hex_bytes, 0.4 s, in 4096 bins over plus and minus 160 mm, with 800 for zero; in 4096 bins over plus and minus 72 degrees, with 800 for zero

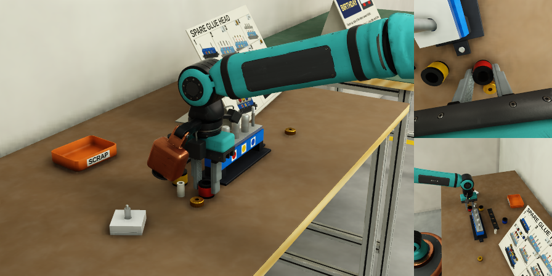R -7 549 1055, 0 100 0, 85 0 -53, 33. Camera 573, 0 39 92, 100 1 0

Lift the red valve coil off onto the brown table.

7F6802800800800800904
